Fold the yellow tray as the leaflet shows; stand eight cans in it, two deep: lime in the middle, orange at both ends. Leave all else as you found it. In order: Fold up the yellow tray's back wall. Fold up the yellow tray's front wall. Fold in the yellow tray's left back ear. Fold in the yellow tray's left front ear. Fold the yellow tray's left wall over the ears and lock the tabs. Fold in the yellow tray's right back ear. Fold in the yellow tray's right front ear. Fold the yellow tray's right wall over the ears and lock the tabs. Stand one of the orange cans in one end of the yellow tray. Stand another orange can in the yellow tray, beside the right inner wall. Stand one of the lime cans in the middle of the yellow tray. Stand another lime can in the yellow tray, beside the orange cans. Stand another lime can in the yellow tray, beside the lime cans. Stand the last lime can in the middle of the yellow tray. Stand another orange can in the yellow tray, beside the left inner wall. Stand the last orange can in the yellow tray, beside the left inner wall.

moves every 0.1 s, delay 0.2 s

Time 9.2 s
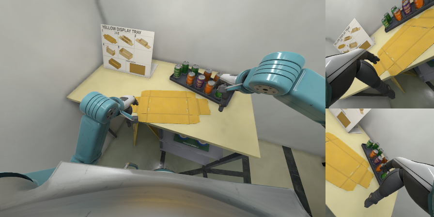C555 R556583328500600500510500600096t515488623i521606624m504606625e617557273 L464605321500600500490500401096t515512623i521394624m504394625e426606258

hold
B501504497
B502514489
B504528478
B507541469
B509551462
B510557457
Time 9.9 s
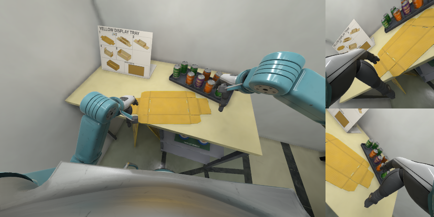C555 R556583328500600500510500600096t515488623i521606624m504606625e618557274 L464605322500600500490500400096t515512623i521394624m504394625e427606257

B511559454
B510558455
B509552460
B508544466
B506533474
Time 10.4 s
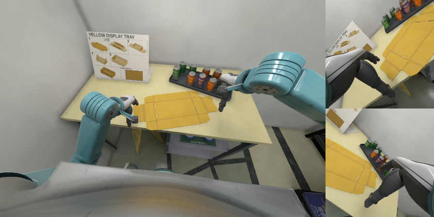C555 R556583328500600500510500600096t515488623i521606624m504606625e620556274 L464605321500600500490500401096t515512623i521394624m504394625e429606256

B503519485
hold
hold
hold
hold
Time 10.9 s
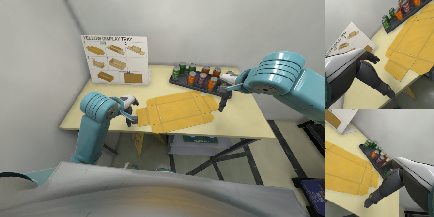C555 R556583328500600500510500600096t515488623i521606624m504606625e618557273 L464605321500600500490500401096t515512623i521394624m504394625e426606258

hold
hold
hold
Rt502500500i500501500
Rt524515503i501509496m500505499
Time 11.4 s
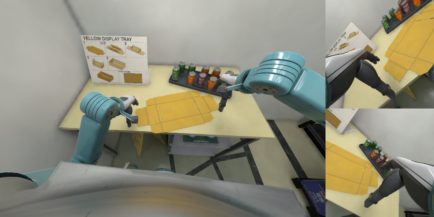C555 R556583328500600500510500600096t515488623i521606624m504606625e617557273 L464605321500600500490500401096t515512623i521394624m504394625e426606258

Rt552545494i502520490m500517497
Rt558574475i505535475m500530490
Rt531590456i505532474m500538481
Rt496577456i504520482m500529481
Rt481547471m500515488
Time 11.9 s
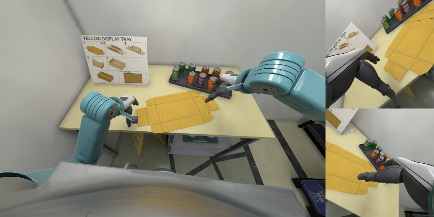C555 R556583328500600500510500600075t573539613i524630611m504629620e617557273 L464605321500600500490500401096t515512623i521394624m504394625e426606258

Rt487520486i500502498
Rt491506497i499489508m501494504
Rt498500501i498466514m501474514
Rt501496504i497448507m501450513
Rt505495504i498453496m500447502
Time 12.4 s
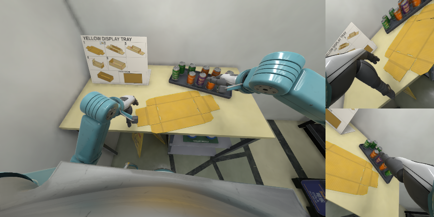C555 R556583328500600500510500600024t561601574i526635606m504647608e617557273 L464605321500600500490500401096t515512623i521394624m504394625e426606258

Rm500459493
hold
Rt500499501i500497498
hold
R499502502 L501501499500502500500
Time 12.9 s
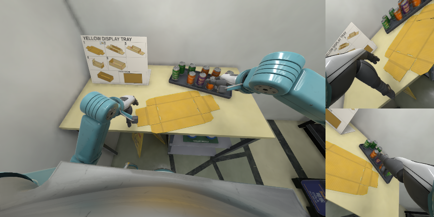C555 R556583328500600500510500600000t565596579i523581606m505585611e617557273 L464605321500600500490500401096t515512623i521394624m504394625e426606258

R494508509501499499500 L504504497500507500500
R488515518502499497500 L507506494499512501500
R482523527503498496500 L509509492499516501500
R478528534504497495500 L510510492499517500500
R476531536504497494500 L509510491499518500500
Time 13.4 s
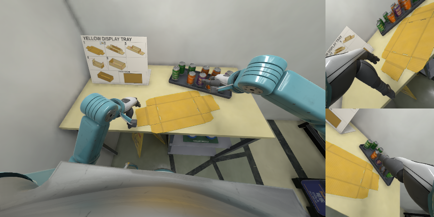C555 R553587333503600502509498600000t564596580i523580605m505584611e615559276 L466607320499600499478499402096t515512623i521394624m504394625e424606257

R475531536504497494500 L509509490499518501500
R475531536505497495500 L508509490499518501500
R476532536505497495500 L508510490499518501500
R476532536505497495500e467508516 L508510490499518500500
R476531537505497495500 L508510490499518500500
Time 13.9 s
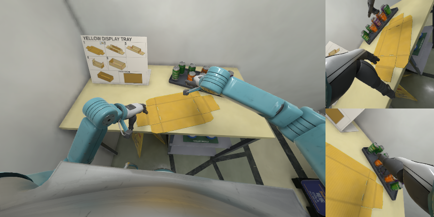C555 R541603352512599509503491600000t564596580i523580605m505584611e599566286 L471612315497600498448497415096t515512623i521394624m504394625e418605254

R476531537505497495500 L507509489499518501500
R477533535505497495500 L506510489499518501500
R478535532505497494500 L505509489499518500500
R481536528505497495500 L505510488499518500500
R486536521503498497500 L505510488499518501500
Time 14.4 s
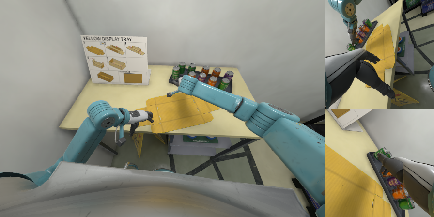C555 R529620371521596517497484599000t564596580i523580605m505584611e580570293 L474617309495600498423495437096t515512623i521394624m504394625e412603254

R491534514 L505509488499518501500
R496530508 L504509488499518501500
R498523503 L503510487499518501500
R499512501 L503510487499518500500
L503509487499518500500e497498503
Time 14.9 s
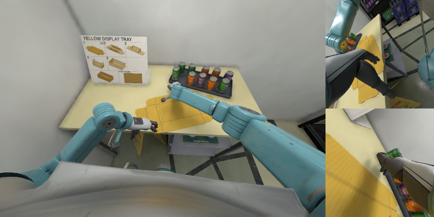C555 R524637379525595520494481598000t564596580i523580605m505584611e562575294 L477622303493600499406493465096t515512623i521394624m504394625e408601255

R500501500e501498502 L502508489499516501500
L501506491499512501500
L500503495
L500501498500502500500
hold
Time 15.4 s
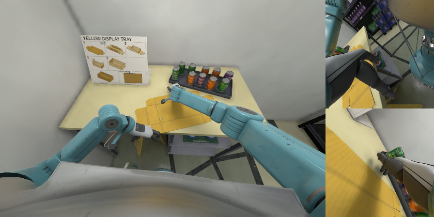C555 R523639379525595520494481598000t564596580i523580605m505584611e560575294 L478626297491600499401491492096t515512623i521394624m504394625e405599257

hold
R501504498
R501508496
R501510496
R501509496
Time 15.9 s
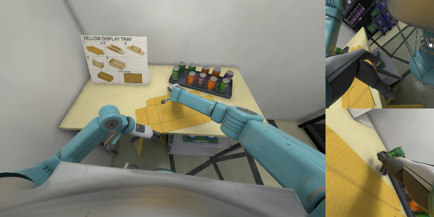C555 R524640379525595520494481598000t564596580i523580605m505584611e561575294 L478626297491600500401491493096t515512623i521394624m504394625e405599257

R501506497
hold
hold
R501503495
R503502491499501500500
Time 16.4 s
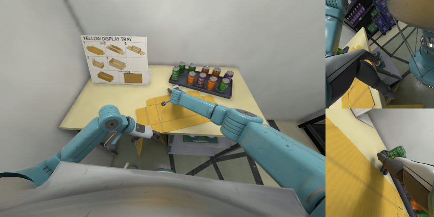C555 R524641378525595522494479598000t564596580i523581605m505585611e561576293 L478626297491600500401491493096t515512623i521394624m504394625e405599257

R506502485499502500500
R509502480499504500500i499499500
R511502474499505500500m501498501
R511502472499506500500
R510502475499505499500e517505492
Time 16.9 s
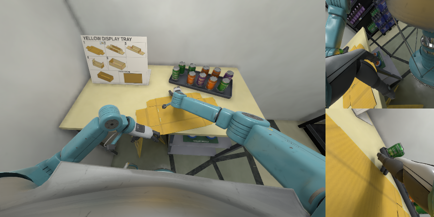C555 R526641371525595521497479598000t564596580i523581605m505585611e566579291 L478626297491600500401491493096t515512623i521394624m504394625e405599257

R508502480499504499500i501500500
R505502488m500499501
hold
Rm499499501
hold
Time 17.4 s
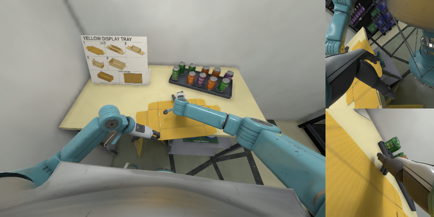C555 R530641362527594519503479598000t564596580i523580605m505584611e574581287 L478626297491600500401491493096t515512623i521394624m504394625e405599257

hold
R501503495499503500500m500499500
R500503490499505500500
R499503484499505500500
R500502480499503500500 L502500500
R501502481 L512501501
R501501486499501500500 L524502501
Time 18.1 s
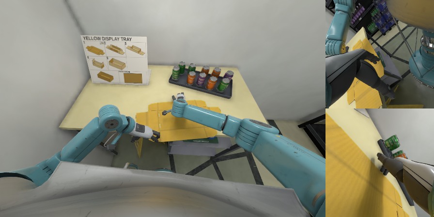C555 R530641358528594518508479598000t564596580i523580605m505584611e574583286 L478626297491600500401491493096t515512623i521394624m504394625e405599257

R499497497499501501500 L535504502
R497492507497500503500 L540507502
R494491509495499508500m500501500 L530512502
R494493504492498513500m500501500e509492504 L516515501
R493495501491498515500 L505513500
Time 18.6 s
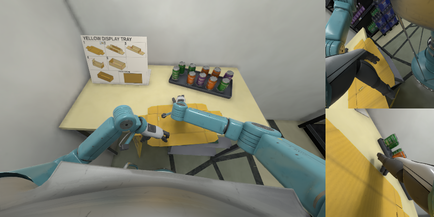C555 R529640354526595515510481598000t564596580i523580605m505583611e576584285 L491628297491600499401491493096t515512623i521394624m504394625e417603261

R492495500491498516500 L501510500
R491496499491497516500 L500509500
R491497498491497516500 L500508500
R491497498491498516500
R491497499491498515500
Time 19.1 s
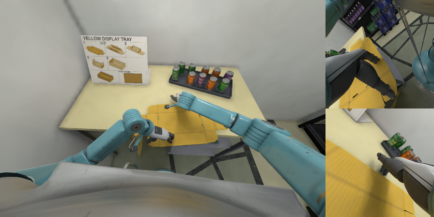C555 R524637355500600501508499600000t564596580i523580605m505584611e580581286 L495634298491600500401491493096t515512623i521394624m504394625e419604260

R492497500492498514500
R494498500494498511500
R497499499496499507500
hold
hold
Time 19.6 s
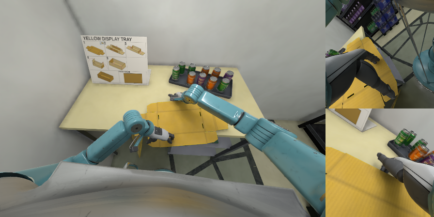C555 R518635353475596486502516599000t564596580i523580605m505584611e583581285 L495635298491600500401491493096t515512623i521394624m504394625e419604260

hold
hold
hold
R500501500
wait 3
R501499492
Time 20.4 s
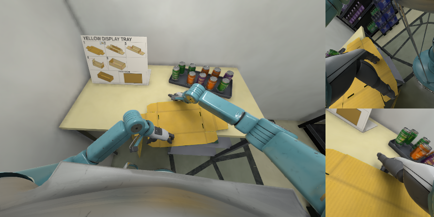C555 R518636353473595484502517599000t564596580i523580605m505584611e583581285 L495635298491600500401491493096t515512623i521394624m504394625e419604260

R501498485
R502498481
R501499483 L500499501
R501500489e507500497 L499492505
L499484511
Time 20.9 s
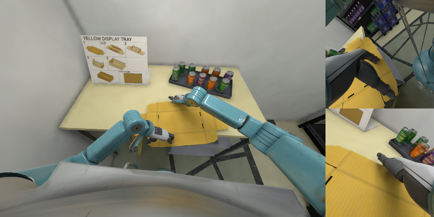C555 R519635347473595484502517599000t564596580i523580605m505584611e586582282 L495635298491600500401491493096t515512623i521394624m504394625e419604260

L500480520499500499500
L500481529e509495522
L499488539500500497500e509494523
L498496544501500496500
L498502539501499496500
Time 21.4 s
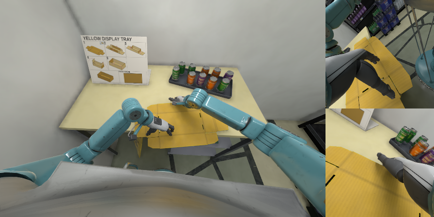C555 R519635345473595484502517599000t564596580i523580605m505584611e588582281 L495627308493600499401493493096t515512623i521394624m504394625e421603267

L498506530501499497500
L499511518500500498500
L500514509
R500501499 L500515503
R500502499 L500515501
